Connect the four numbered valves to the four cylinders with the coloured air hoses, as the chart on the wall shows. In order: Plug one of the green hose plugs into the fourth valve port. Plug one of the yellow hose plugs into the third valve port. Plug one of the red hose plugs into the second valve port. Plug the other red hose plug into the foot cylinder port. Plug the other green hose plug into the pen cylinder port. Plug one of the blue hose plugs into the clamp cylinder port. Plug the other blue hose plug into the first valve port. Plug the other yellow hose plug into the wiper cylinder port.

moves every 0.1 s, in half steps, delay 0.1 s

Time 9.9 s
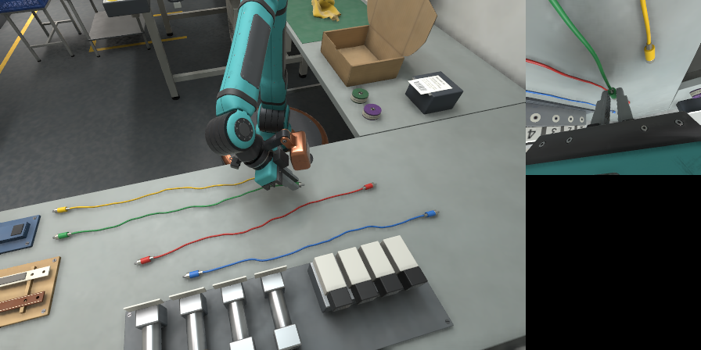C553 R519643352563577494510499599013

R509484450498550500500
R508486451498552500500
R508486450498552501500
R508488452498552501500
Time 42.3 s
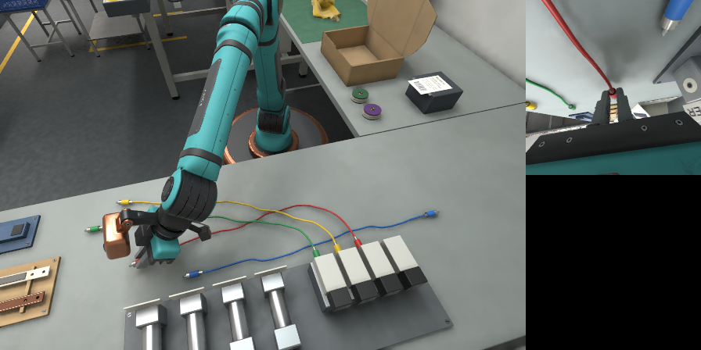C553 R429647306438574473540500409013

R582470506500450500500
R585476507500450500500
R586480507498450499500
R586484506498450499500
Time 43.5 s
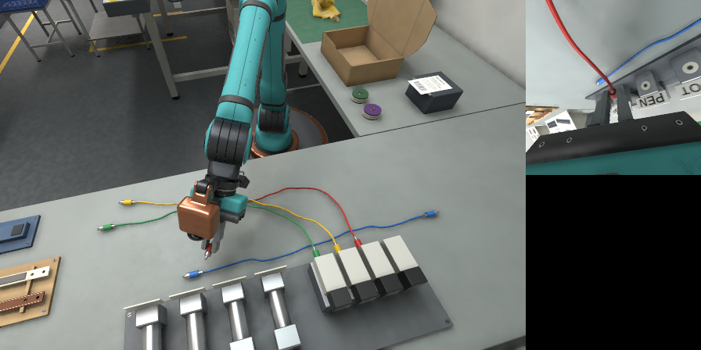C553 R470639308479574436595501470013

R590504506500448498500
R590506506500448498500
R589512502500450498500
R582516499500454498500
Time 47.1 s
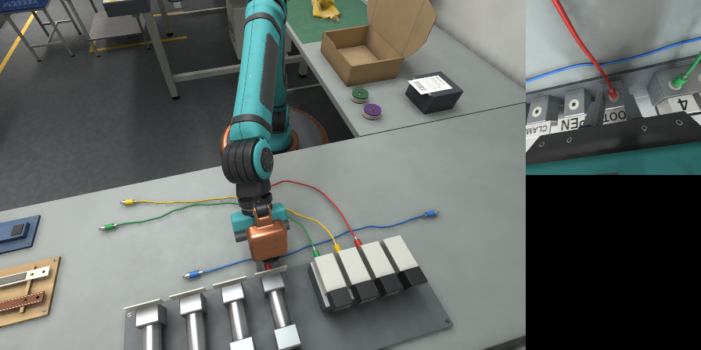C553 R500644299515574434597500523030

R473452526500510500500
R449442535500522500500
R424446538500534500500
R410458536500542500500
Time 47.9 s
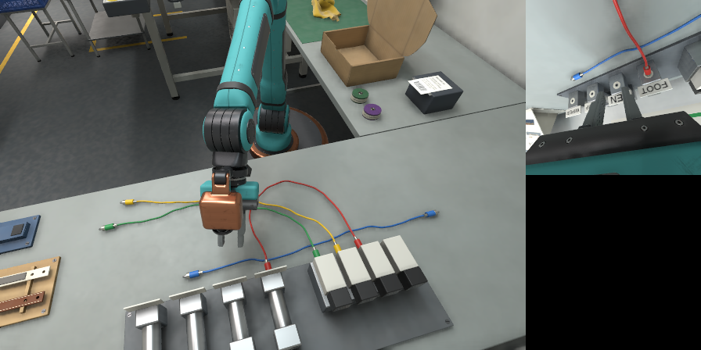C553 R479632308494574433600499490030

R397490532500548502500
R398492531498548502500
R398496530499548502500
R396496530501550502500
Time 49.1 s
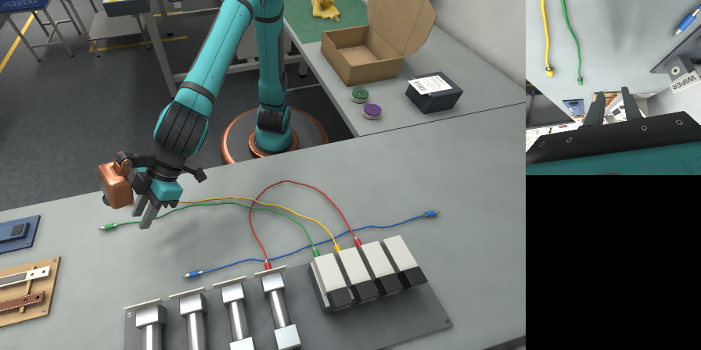C553 R427632323447574459560499420030

R398510531502548501500
R397514532502548501500
R400520530499546502500
R406526527499544502500
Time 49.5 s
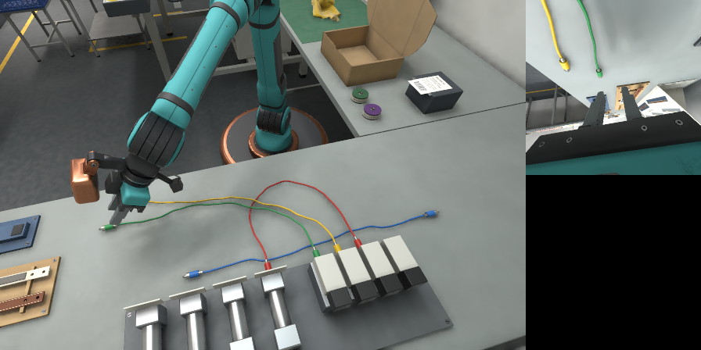C553 R410634328438574475536500407030

R425526520499534502500
R446526514502522501500
R472516506502512500500
hold
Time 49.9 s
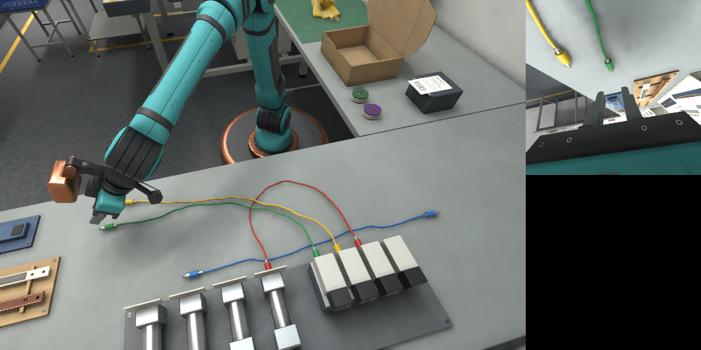C553 R398639331434574487519499402030

hold
hold
R506506503
R510518502500496500500
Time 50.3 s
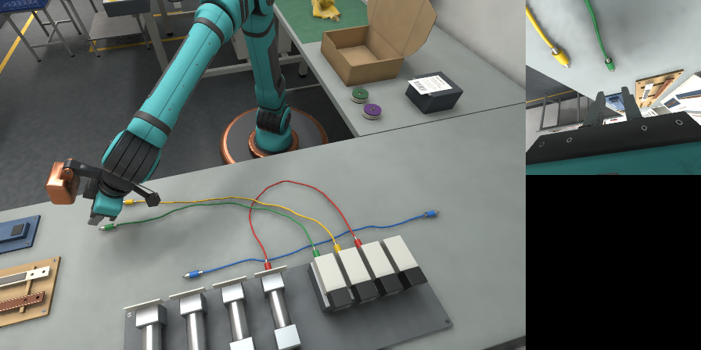C553 R397639331434574488517500402030

R518538501500490502500
R522550500500484502500
R516554501
R506546499500490500500
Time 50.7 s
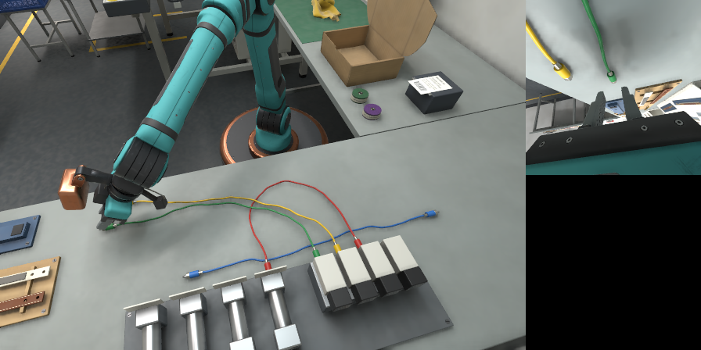C553 R399646331434573485523500403030

R500536500
R498524500
hold
hold
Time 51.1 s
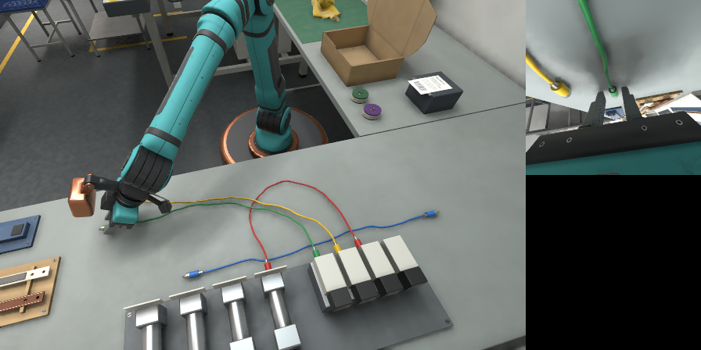C553 R399652330435574483526500403030

hold
R501498502500500500470
hold
hold
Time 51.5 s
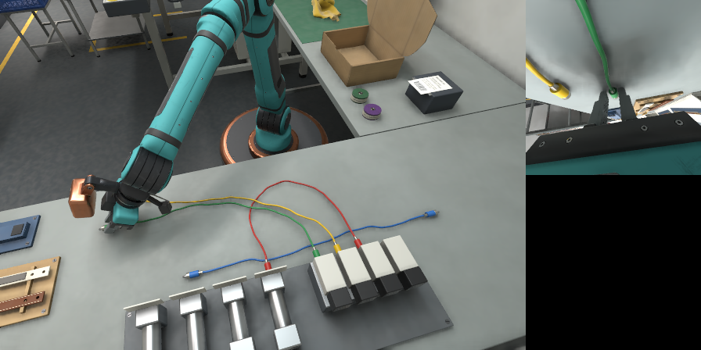C553 R399653330435574483526500403013

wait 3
R502482501
R506468500500498500500
R524452494499486502500
R547446486498474501500
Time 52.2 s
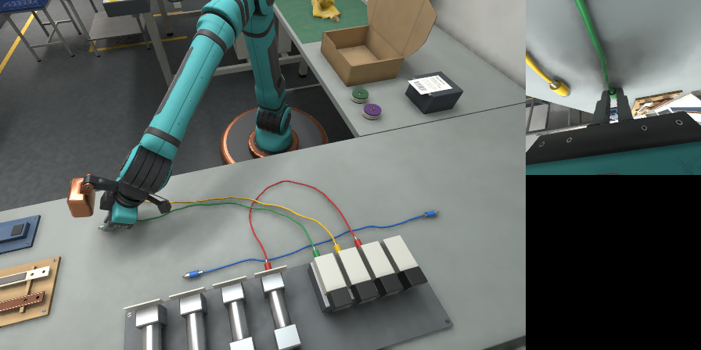C553 R399651330435574483526500403013

R568448480498462501500
R578458475500456500500
R582468472500452500500
R583476471500450500500
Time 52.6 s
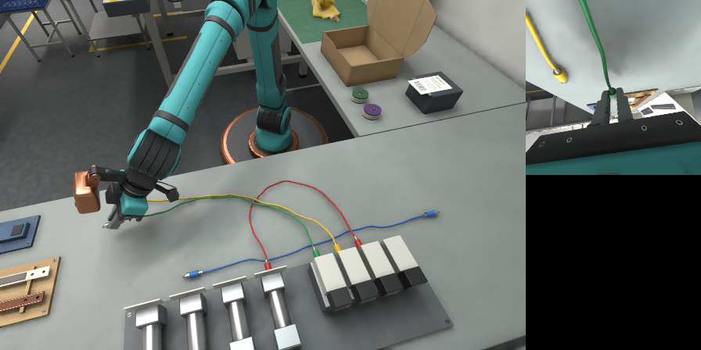C553 R409643327438573471543500410013

R585480472498450499500
R587484474498450499500
R586486473498452499500
R585486474499452499500
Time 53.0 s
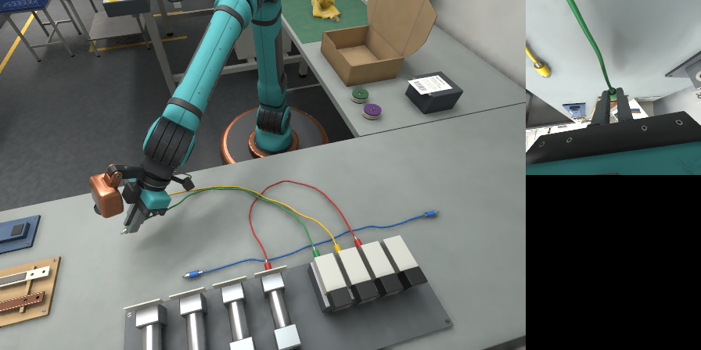C553 R422640322449573455566501425013

R587490474500452500500
R587492473500450500500
R588492474500450500500
R587494473499450498500
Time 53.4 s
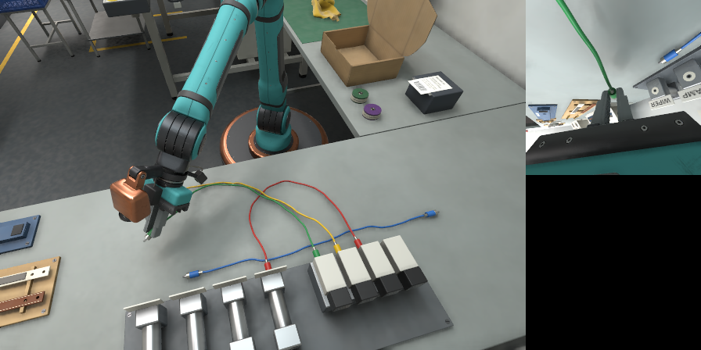C553 R436639318463573443584501446013

R588496473499450498500
R589498473499450498500
R590500473499452498500
R590502472499452498500
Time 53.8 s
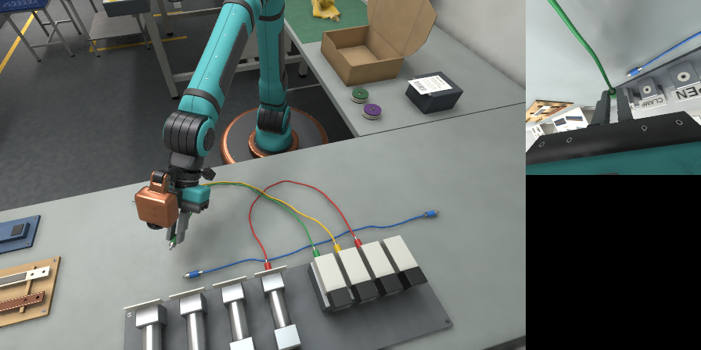C553 R451638313480573435596501472013

R590504470500452498500
R589508470500450498500
R588514469500452498500
R582518467500454498500
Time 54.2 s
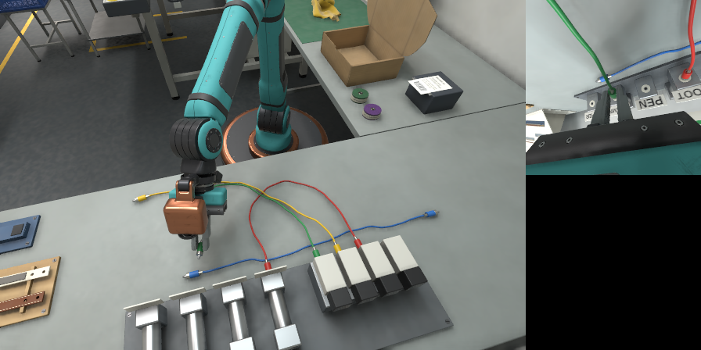C553 R465639308499574432600501499013

R566522470500466500500
R545524475500476500500
R525518486
hold
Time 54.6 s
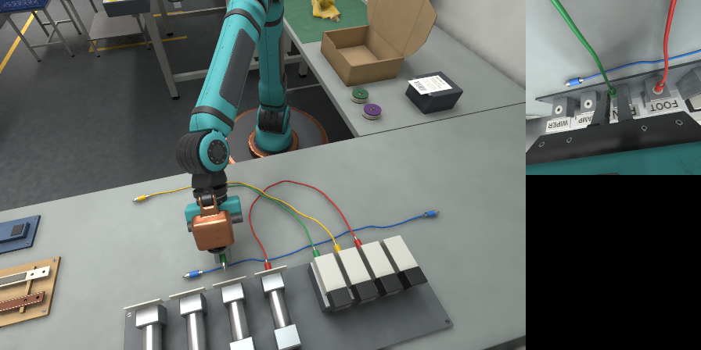C553 R477643303513574434598501520013

hold
R502498500
hold
hold
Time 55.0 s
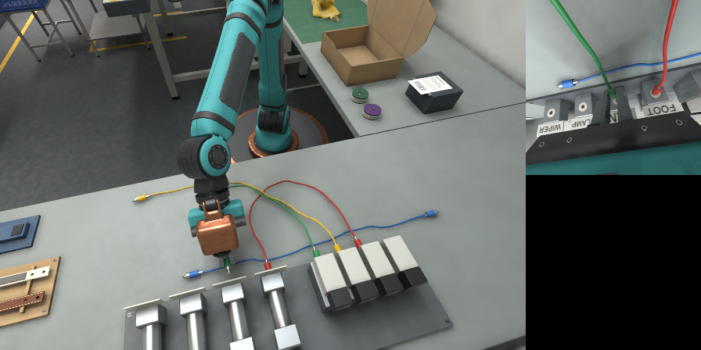C553 R478644302515574434597501523013

R503498497
R504498491500498498500
R506496485
R506496483
R506496483
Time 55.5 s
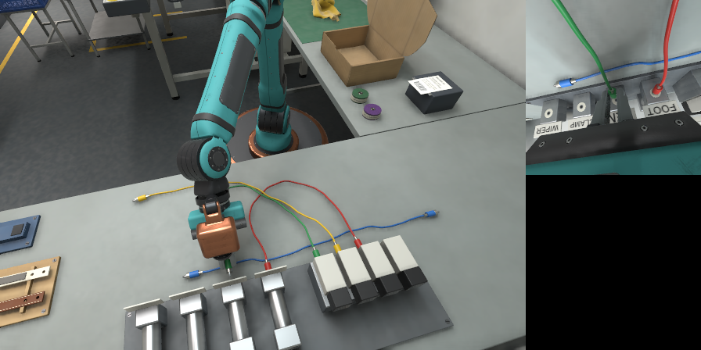C553 R478644300516574434597500523013

R506498483
R506498483
R506496483
R507496481
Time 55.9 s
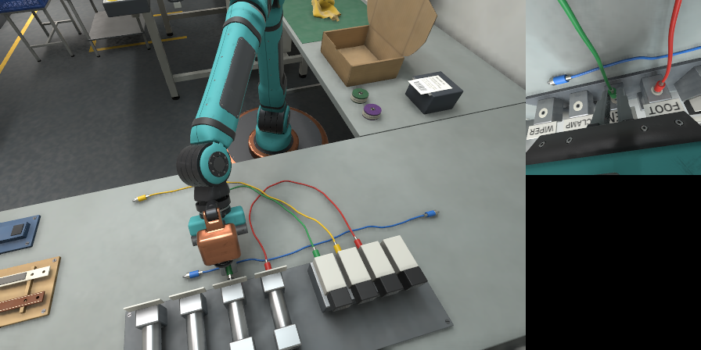C553 R479644297516574435597500523013

R507496481
R505498479
R506498477
hold
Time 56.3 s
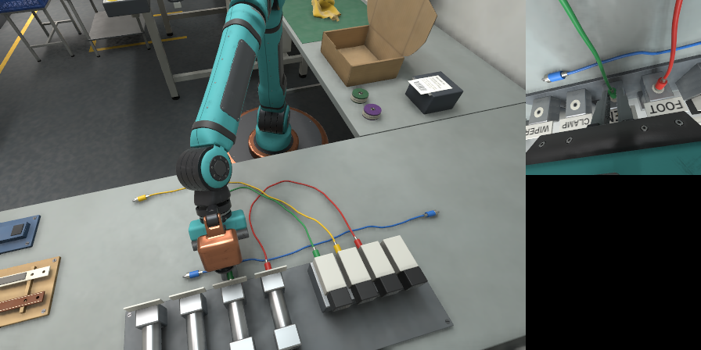C553 R480644295516575435597500524013

hold
R500498498
R499498504
R501498506
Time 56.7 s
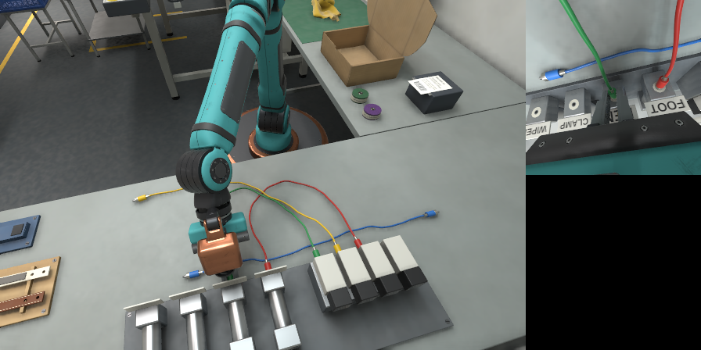C553 R480644294516575436597499524013

hold
hold
R501498504
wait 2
R501498502500500500517
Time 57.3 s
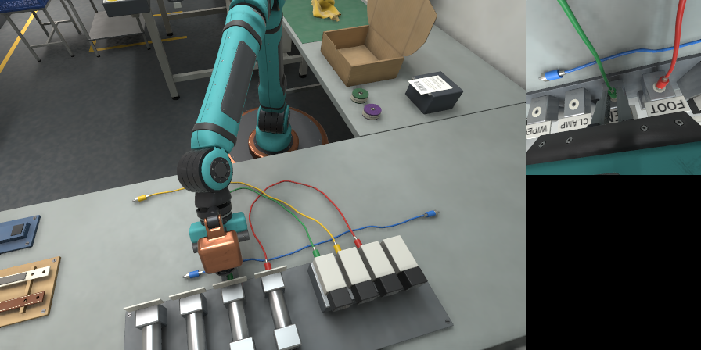C553 R480644294516574434597500523013

hold
hold
R500494502
R498482508
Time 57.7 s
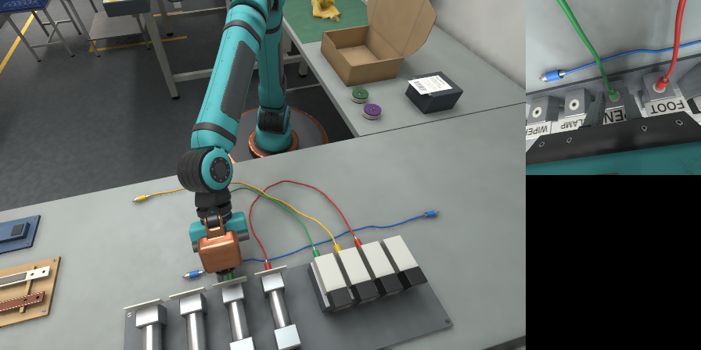C553 R480644294516574434597500523030

R496468516500502500500
R491458519500514500500
R488460518500528500500
R483470513500540500500
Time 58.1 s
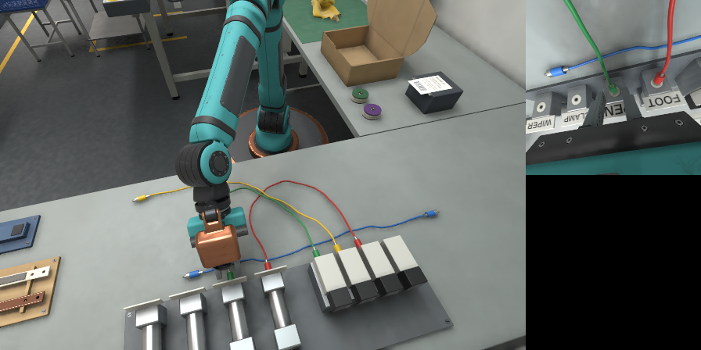C553 R479641296515574434598500521030

R482480509500546500500
R479490508500548500500
R480494505500550502500
R480498505500550502500
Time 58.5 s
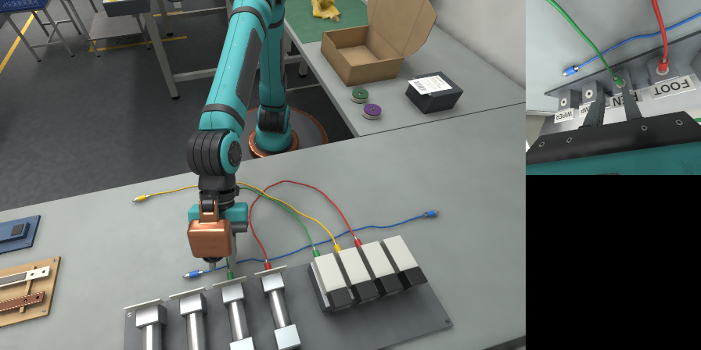C553 R476637297499574433600499497030

R480498504498552502500
R481500505498552500500
R481500505498552500500
R480500504500552500500
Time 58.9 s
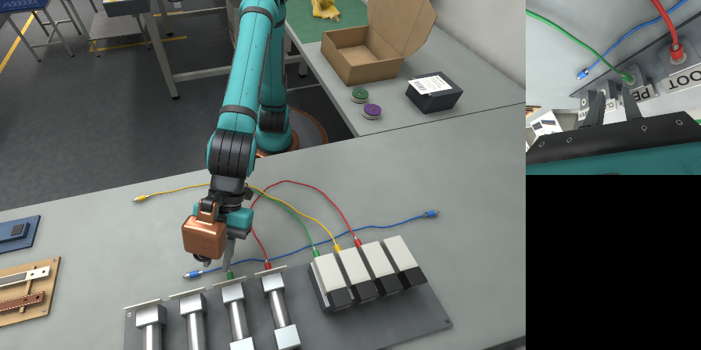C553 R473637298479574436595500469030

R481502506501552502500
R481504507501552502500
R481502507499552503500
R481502508498550501500
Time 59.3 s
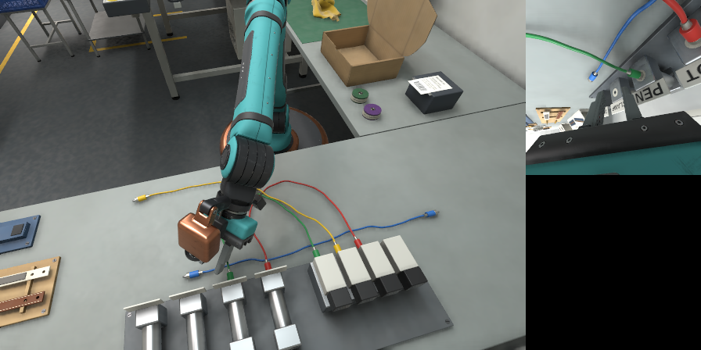C553 R470638299461574445582500442030

R481504508498550501500
R480504508500550500500
R482504508500552500500
R483506509502550501500
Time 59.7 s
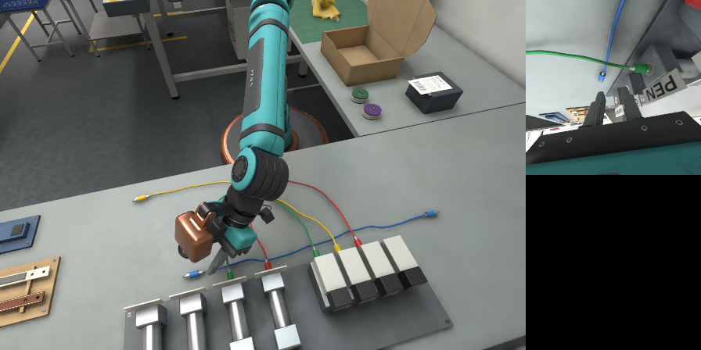C553 R466639300447574458562500421030

R482504509502546501500
R483502509502538501500
R486500506500528500500
R491498505
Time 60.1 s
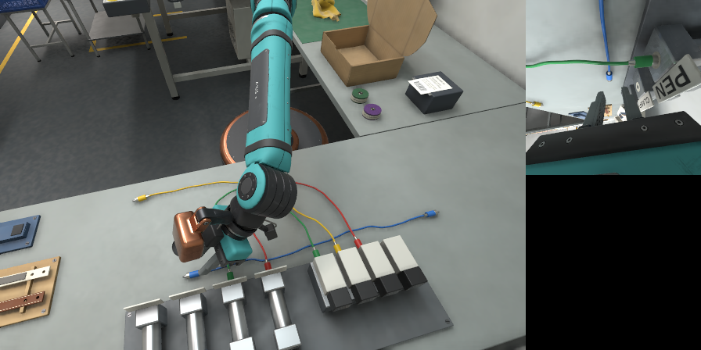C553 R463640301438574474538500408030

hold
hold
hold
R497490509
R490482518
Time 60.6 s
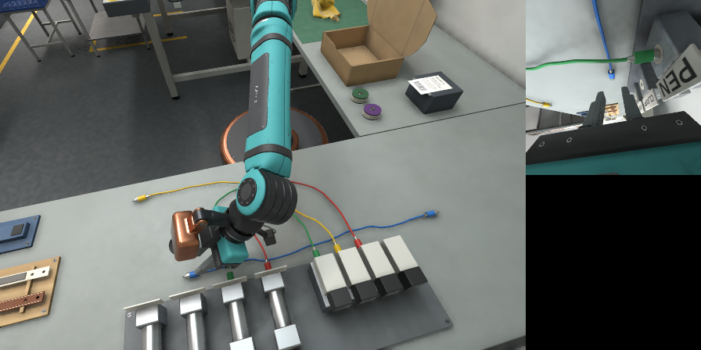C553 R462640301436574478532500405030

R478484528
R469498530499502502500
R473530510
R483560488
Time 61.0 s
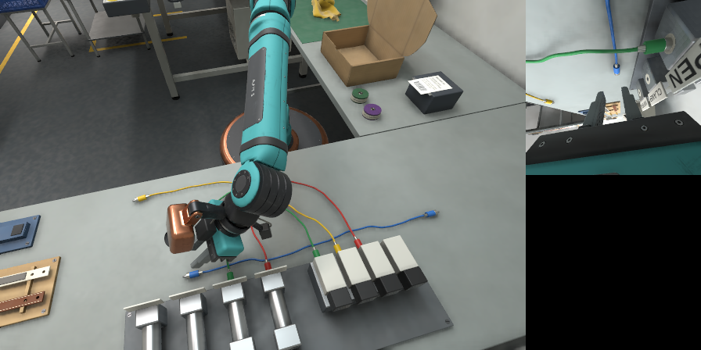C553 R459639305436574478532500405030

R494570473
R499562472
R502542480
R502526486
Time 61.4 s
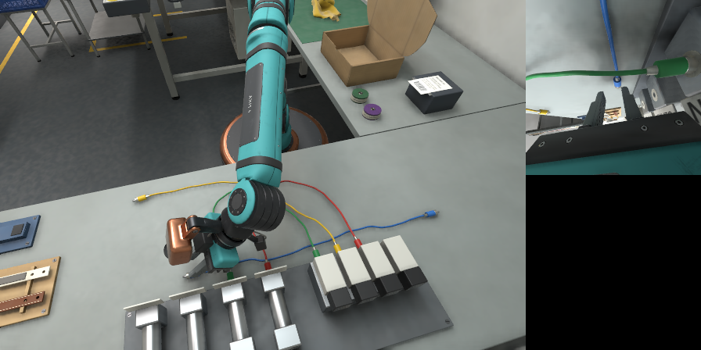C553 R457649302435573479531500405030

R502514492
R501506498
hold
hold
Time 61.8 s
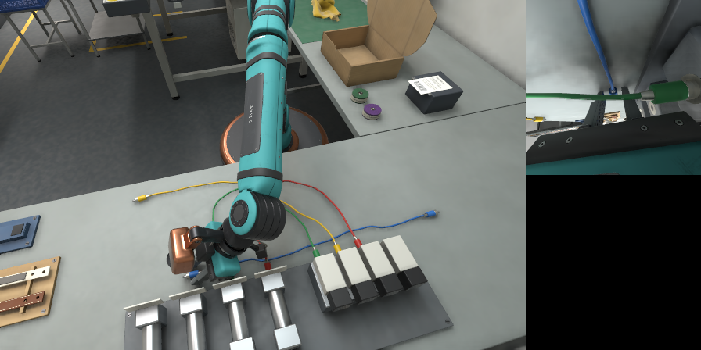C553 R457653300435573479531500405030

R499498502500500500470
hold
hold
hold
